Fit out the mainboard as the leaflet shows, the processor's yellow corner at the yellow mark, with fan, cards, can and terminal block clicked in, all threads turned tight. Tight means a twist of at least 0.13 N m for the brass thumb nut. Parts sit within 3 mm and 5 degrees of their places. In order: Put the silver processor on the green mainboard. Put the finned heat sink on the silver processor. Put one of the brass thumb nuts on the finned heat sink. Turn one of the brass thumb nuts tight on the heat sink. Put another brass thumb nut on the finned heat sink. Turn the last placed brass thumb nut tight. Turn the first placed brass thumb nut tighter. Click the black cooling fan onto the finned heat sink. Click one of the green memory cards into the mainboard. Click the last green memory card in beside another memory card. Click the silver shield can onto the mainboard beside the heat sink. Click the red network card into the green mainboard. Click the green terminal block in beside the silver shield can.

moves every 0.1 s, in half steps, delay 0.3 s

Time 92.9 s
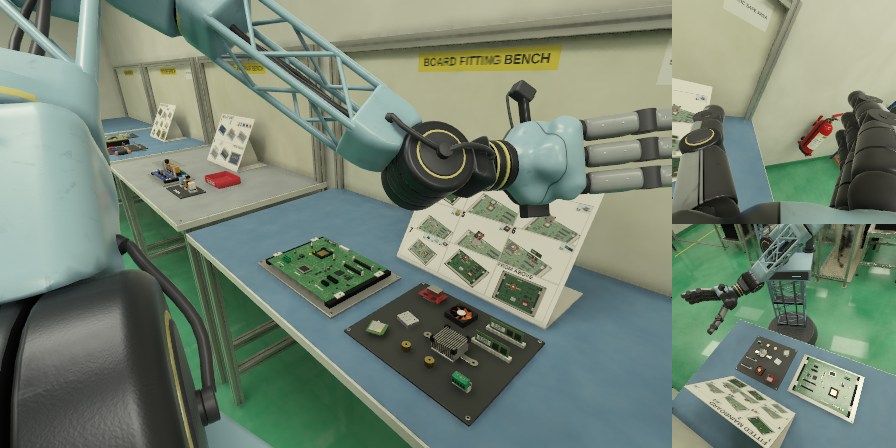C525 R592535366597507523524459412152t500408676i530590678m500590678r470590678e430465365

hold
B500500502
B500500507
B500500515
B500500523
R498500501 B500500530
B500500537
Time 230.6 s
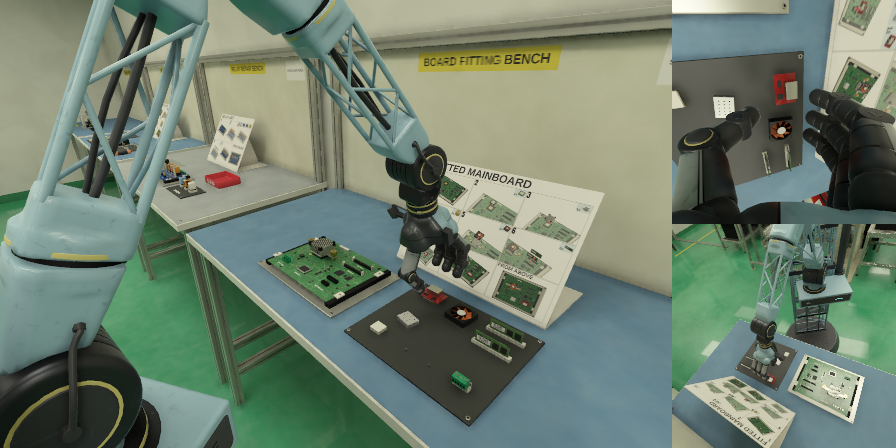C525 R553612420520597516581475553062t500455676i530540678m500541678r470540678e468467361

R535518472484500518500
R529520477488498517500
R518520487492500511500
R508520494
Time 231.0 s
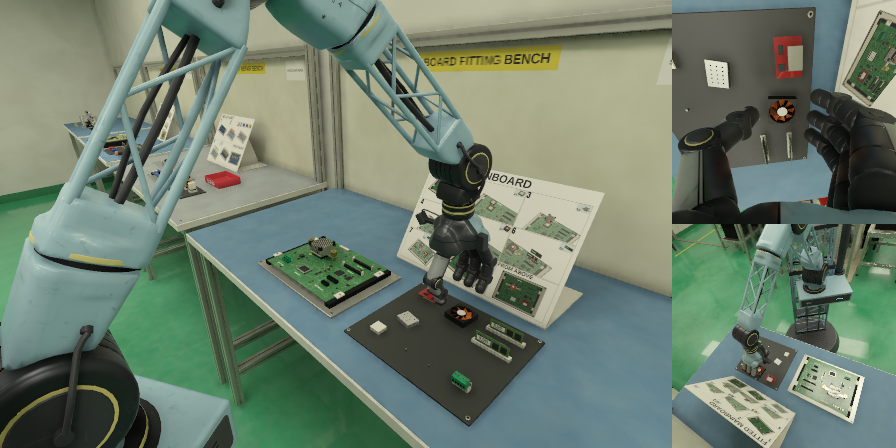C525 R562616412505600503583494555062t500456676i530541678m500541678r470542678e479474365

R500512500
hold
hold
hold
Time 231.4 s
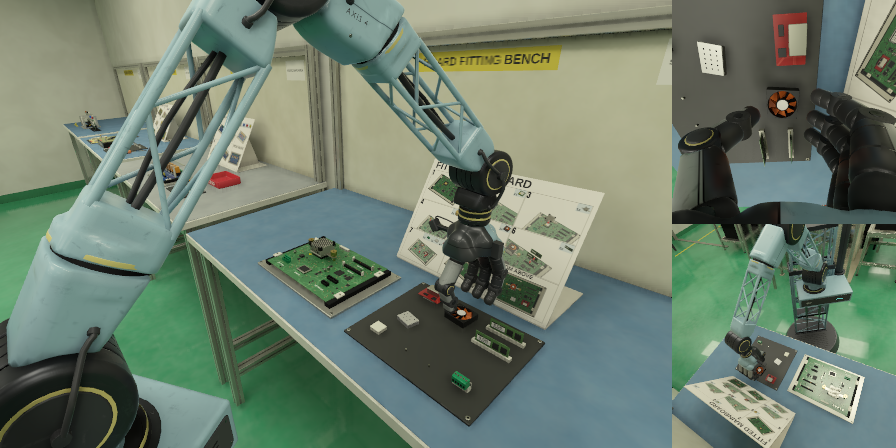C525 R564620410500600500583500555062t500456676i530541678m500541678r470542678e484478367

R498510501
R498522501
R498528501
R500524500
R499520498
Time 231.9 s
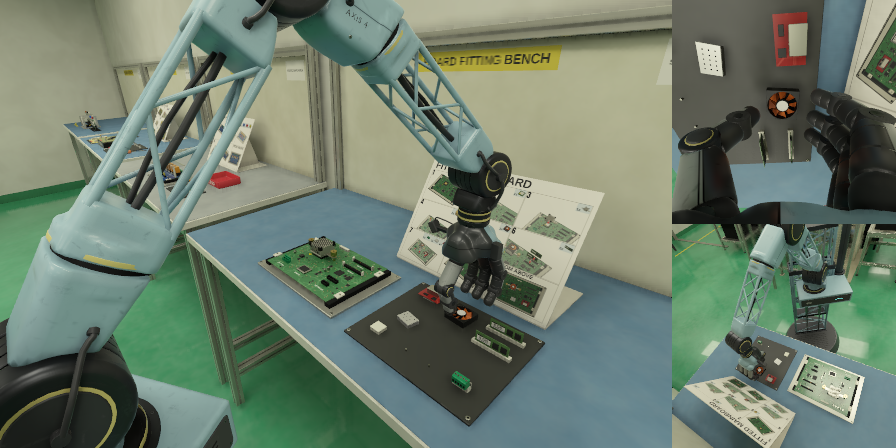C525 R564621410500600500583500555062t500456676i530541678m500541678r470542678e485479368

R500516500
R500510500
R500506500
hold
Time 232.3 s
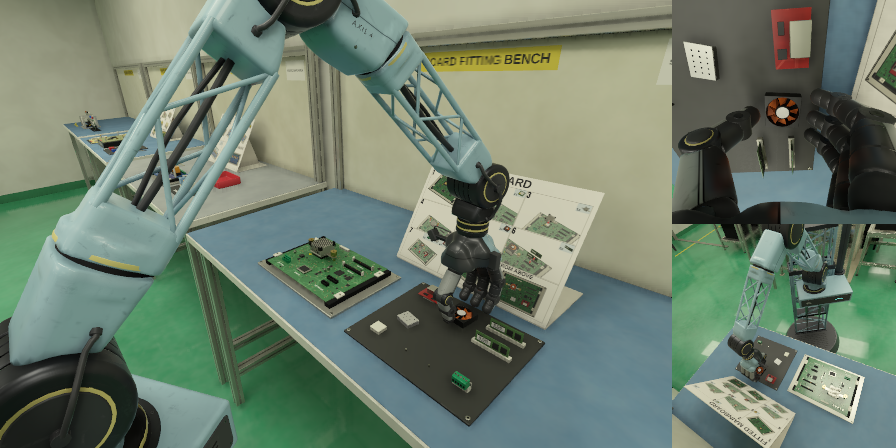C525 R564626410500600500583500555062t500456676i530541678m500541678r470542678e487480369

hold
Rt500502500i500499500m500499500r500498500
Rt500505500i500495500m500495500r500495500
hold
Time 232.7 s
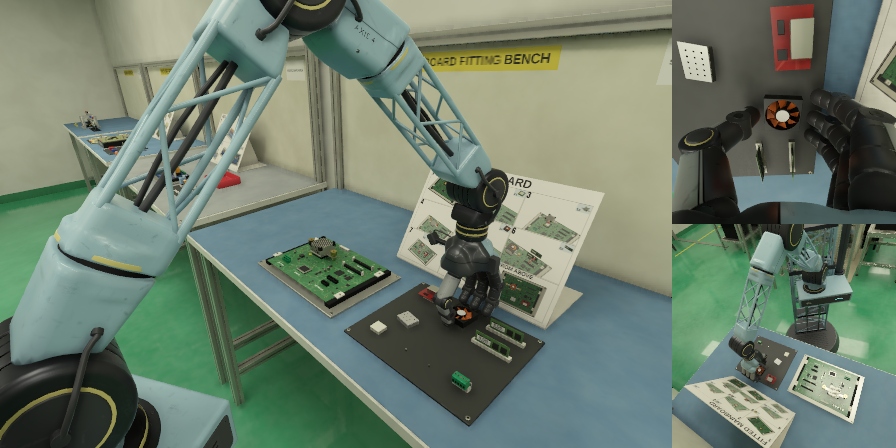C525 R564627410500600500583500555062t500456676i530541678m500541678r470542678e487481369

Rt500505500i500495500m500495500r500495500
Rt500505500i500495500m500495500r500495500
Rt500505500i500495500m500495500r500495500
Rt500505500i500495500m500495500r500495500
Rt500505500i500495500m500495500r500495500
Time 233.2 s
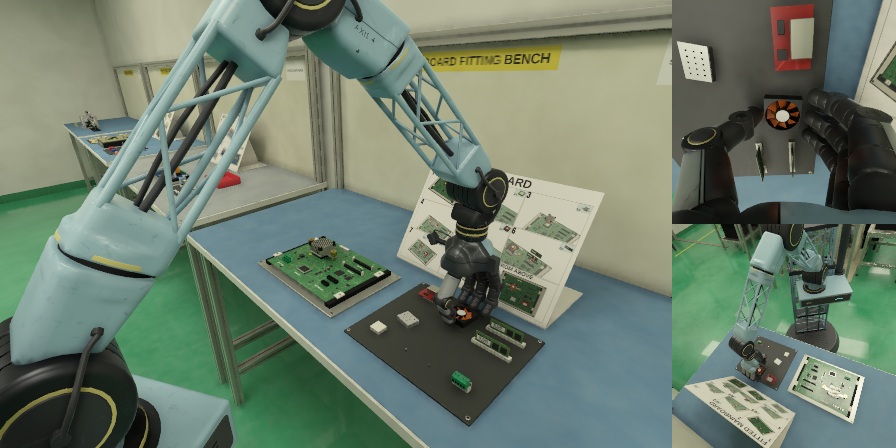C525 R564627410500600500583500555053t500460676i530537678m500537678r470537678e487481369

Rt500499500i500495500m500501500r500495500
Rt500503499i500499500m500499500r500499500
Rt500509498i500498499m500496499r500497499
Rt500516496i500496498m500493498r500495498
